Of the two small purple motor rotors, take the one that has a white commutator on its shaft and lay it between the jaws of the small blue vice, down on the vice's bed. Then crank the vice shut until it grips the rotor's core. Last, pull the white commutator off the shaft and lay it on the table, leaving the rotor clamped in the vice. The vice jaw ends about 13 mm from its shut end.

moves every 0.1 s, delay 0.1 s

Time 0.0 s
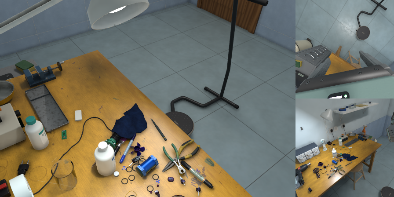C542 R459642562500600500599500490110e508572539

hold
R500497500
R500490500e500490500
R499482500e500481500
R498475500e499476500
R500474501e500476500
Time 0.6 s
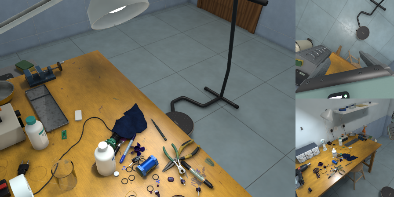C542 R459636562500600500599500490110e508568539

R501477501e500478500
R500482500e500481500
R500489499e500486500
hold
hold
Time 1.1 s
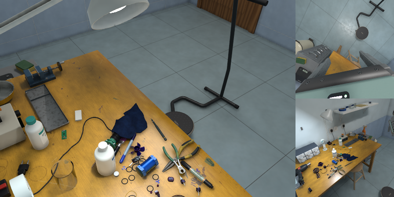C542 R459627562500600500599500490110e508557539

hold
hold
hold
B501500500
B508497500
B522493500
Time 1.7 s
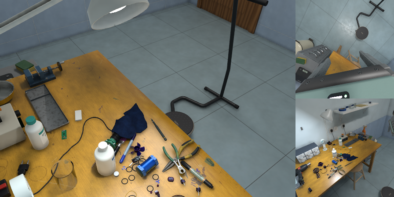C542 R459627562500600500599500490110e508557539

B536488500
B547485499
B552483499
B550484499
B543486500
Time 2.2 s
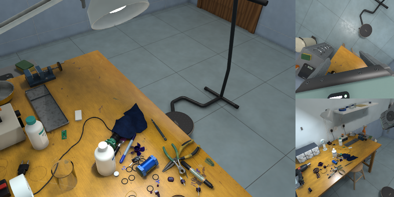C542 R436627555500600500599500490110e488557533

B532490500
B517494500
hold
hold
hold
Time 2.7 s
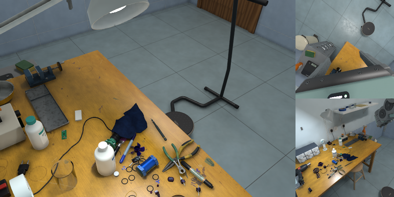C542 R425627552500600500599500490110e473557528

hold
hold
hold
R498501496501503503460e512508506
R496503491502506507460e524516512
R496506485502508511460e535521516
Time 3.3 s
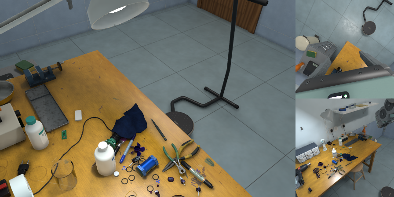C542 R424627550495600502599505485108e478560531

R494508480501510514460
R494509477500511515460
R493509476500512516460
R493508476499512517460
R493509476498511517460
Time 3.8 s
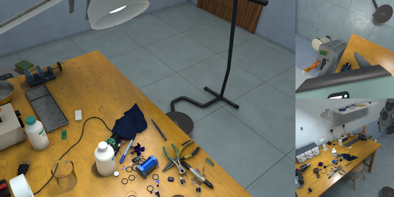C542 R420631540472596507591528469067e493568535

R493509476498511517460e527533494
R492508475497511517500e524536489
R492505472495511517500
R494506469493511515500
R495506463491511514500
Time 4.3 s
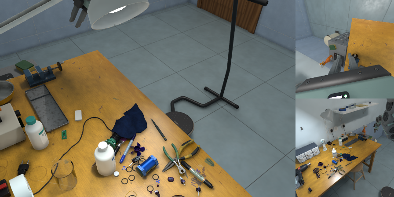C542 R417635525446583511568551448023e509584530

R496505460489511513500
R497504456487510511500
R497503453486510510500
R498503452485509508500
R500503449483508506500
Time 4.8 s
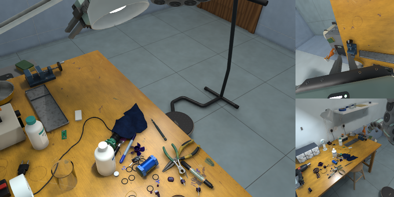C542 R415637501432574504546547425023e515596518

R499501449482508505500
R499500448482508504500
R500501448482507503500
R501501448482507502500
R503502448482507501500
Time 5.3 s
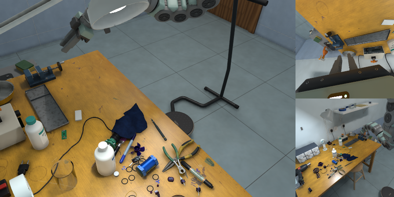C542 R415637477428569492533524409023e517604504

R505501447482507500500
R508501448482507499500
R510501448482507498500
R514501448482506496500
R518500448482506494500
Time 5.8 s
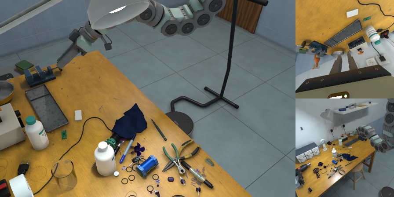C542 R420638446428566478519488402023e522610480

R521500450483506493500
R524500451484505491500
R526500452484504490500
R528500453484504489500
R530501454485504488500
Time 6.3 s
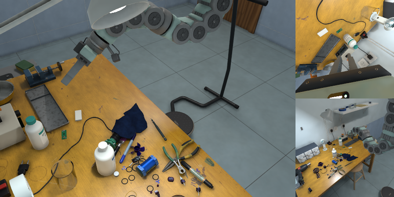C542 R432638423435568466506461408023e528609464

R530500454485504488500
R530499454486505487500
R530499454486505487500
R530499454486504487500
R531501456486504487500
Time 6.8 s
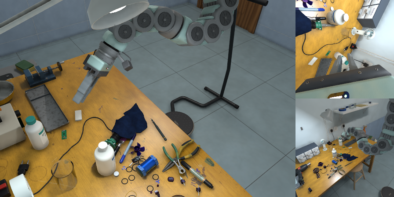C542 R448638399447571453487439422023e536604448

R531502458487505486500
R531504461488505485500
R532506466489504484500
R532508471490504484500
R533511477491504483500
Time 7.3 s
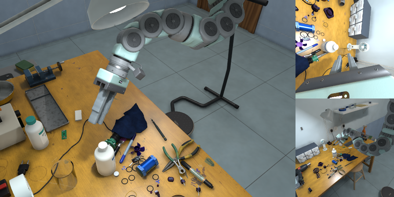C542 R465640378462572441462430439023e544597436

R533513482492503482500
R534515487493503482500
R533517490494503482500
R534520495496503481500
R533520500497502480500e500507506
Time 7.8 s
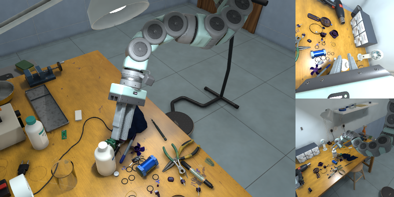C542 R484649370484573434435442452023e550593432

R534522503497502480500e499513510
R534524505498502480500e499511508
R534523503498502480500e499505503
R534522503498502480500e498505502
R534522503499502480500
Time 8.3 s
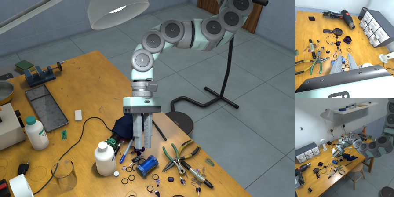C542 R500660372505572431417464457023e550597435

R533523504500502481500
R533522503500502481500
R532521503499501482500
R524516503500501485500
R517511502500501490500
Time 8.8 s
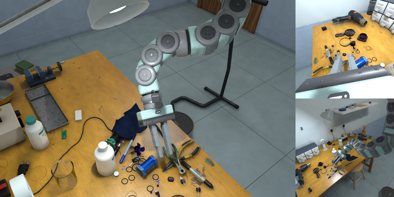C542 R519672373527565429408495461023e548603437

R508506501500500495500
hold
R499500501
R500500501501500500500
hold
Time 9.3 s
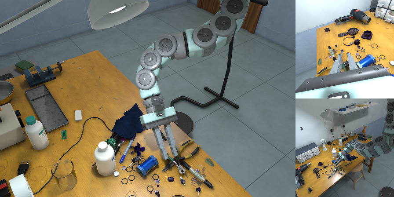C542 R521673374530564429408500461023e547604437

hold
R505503492
R511506483500501500500
R518508475
R521510472
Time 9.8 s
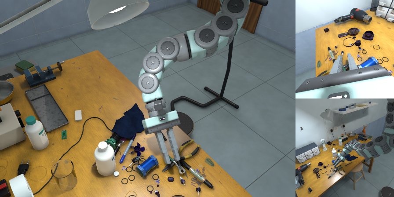C542 R525676368530564430408500461023e550604435

R517512474500501500500
R513512480
R507512488
R503512493
R501511496
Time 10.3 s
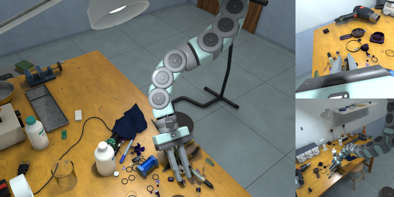C542 R531682358529564429408501462023e551605433

R500509497
R500505498
hold
hold
hold
R500500500500500500496
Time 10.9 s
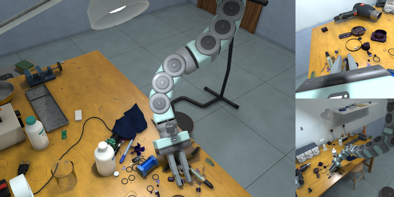C542 R531685357529564429407500462023e550608433

hold
hold
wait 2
R500500500500500500496
hold
R500500500500500500496
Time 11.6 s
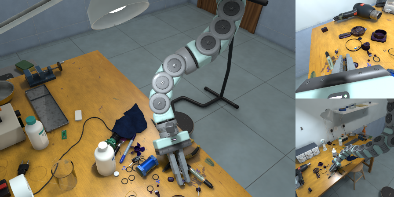C542 R531685357529564429407500462014e550608433

hold
R500500500500500500496
R501500499
R503498495
R505496491
R505498490
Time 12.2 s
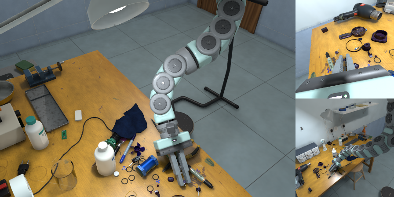C542 R532684356529564429407500462013e550607432

R504502491
R503503495
hold
hold
hold
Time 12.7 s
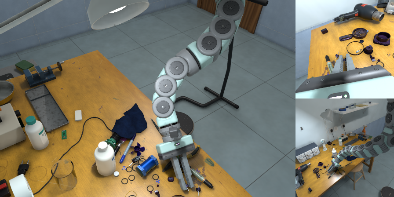C542 R533685353529564429407500462013e550607432

hold
R500500499500500500510
R500500499500500500506
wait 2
R500500501502500501500
R500500501505500502500
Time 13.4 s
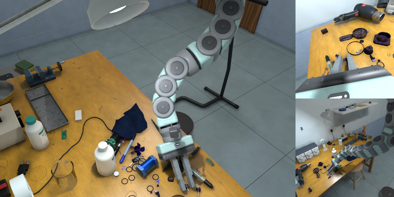C542 R533685353529565430407500462019e551607432

R499500502509500504500
R498500504512500506500
R498501505515500506500
R498501505516500506500e507486489
R498500505517500507500e507492491
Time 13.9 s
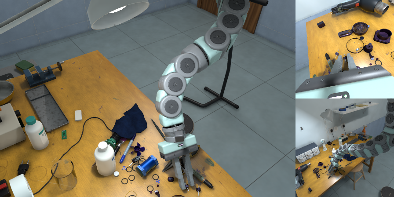C542 R533685355522581446408500462019e554600426

R498500505517500507500e503495490
R498501503516500507500e501494488
R498502504516500507500
R500502505517500507500
R497502505517501507500
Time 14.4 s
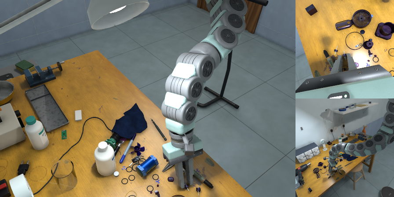C542 R532685357511596473408500462019e554596420

R498503505516500506500
R497502504515500506500
R498502504513500505500
R498502504510500503500
R499501504506500502500
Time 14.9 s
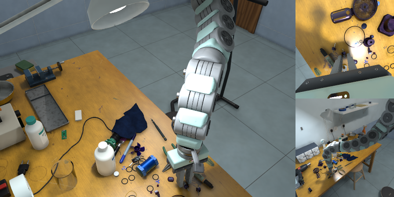C542 R531687359501600497407500462019e546593410

R500500501503500501500
hold
hold
hold
hold
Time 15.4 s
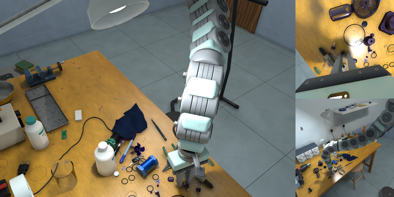C542 R531687360500600500407500462019e545592409

hold
R500500500500500500494
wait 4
R500500500500500500495
hold
R500500500500500500497
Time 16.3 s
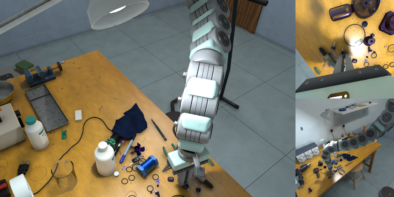C542 R531687360500600500407500462009e545592409

hold
hold
R500493500
R500482500
R497470499499500502500
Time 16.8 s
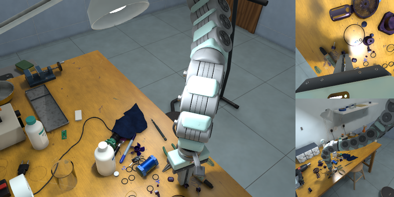C542 R531683360500600500407500462007e547591409

R489462500498499505500
R479457500496499508500
R471455501495499512500
R466454503495498514500
R466453502495498515500e523491505
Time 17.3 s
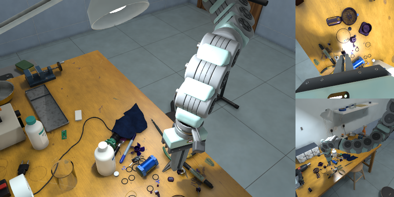C542 R521664360487599492409485461007e559585411

R464455501495498516500
R462457500494498517500
R459463500494498518500
R458470501493498519500
R456478501493498520500
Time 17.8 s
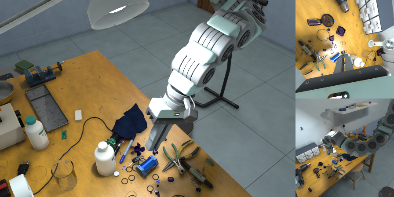C542 R499641361458588479420453462007e568582415

R456488502493498520500
R456493501493498520500
R456496501493498520500
R463498500493498517500
R472500501495498513500
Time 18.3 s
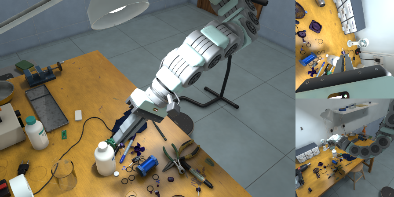C542 R478637362434568468441427466007e566594423

R484499500497499508500
R492498499
R498499499499500502500
R500500499
hold
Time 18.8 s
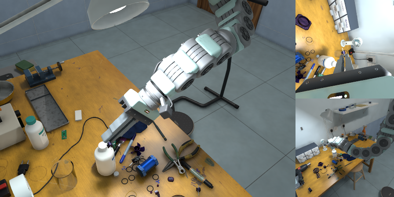C542 R473637362429562466447421468007e565597425

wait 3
B500499500
B500494500
B502486500
B503476500
B504468499
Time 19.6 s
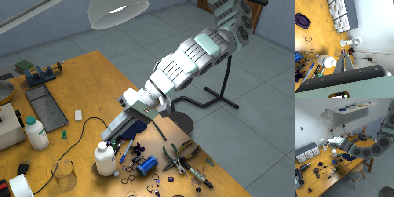C542 R472637364429561466447421468007e563597428

B505461499
B506454500
B507448500
B508443499
B509438499
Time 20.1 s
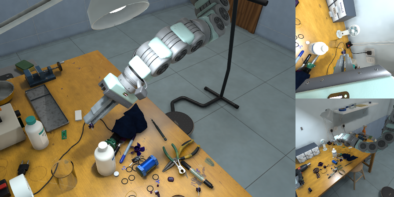C542 R454637383429561466447421468007e543597450

B509435499
B509433499
B509432499
B509432499
B509433499
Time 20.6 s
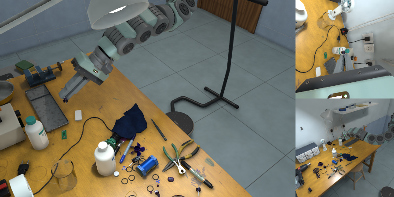C542 R428637411428561467447421468007e517597477

B509435500
B508439500
B507443499
B507448499
B507454499
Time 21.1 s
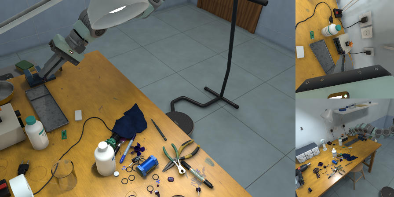C542 R404637437428561467447421469007e495597502

B505461500
B504469500
B503477500
B502485500
B501493500
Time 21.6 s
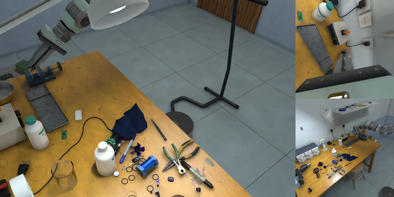C542 R392637450428561467447421469007e485597513

hold
hold
hold
hold
R496500508502500497500
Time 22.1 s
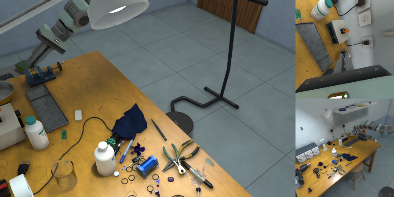C542 R391637451428561467447421469007e484597514

R491500517505499493500
R485500527507499488500
R482499533508499485500
R481499536510498483500
R481500537510498483500
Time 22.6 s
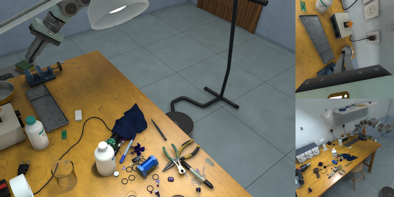C542 R385637463441576472435436460007e473590511

R481503537510498483500
R482509537510498482500
R482520536509498483500
R482534536509498483500
R484542536509498484500
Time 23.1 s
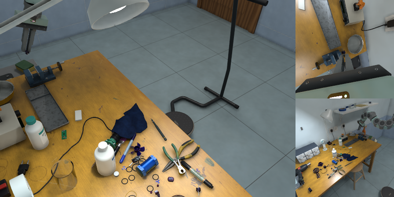C542 R375643482468593485422464448007e447588512

R482540534508498484500
R483539533507498484500
R484537532506498485500
R488529525505498489500
R492519517503499492500
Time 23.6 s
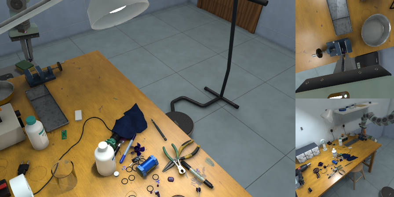C542 R367664499495600498418495442007e419590521

R497510508
R498502503500500499500
R501501499
hold
hold
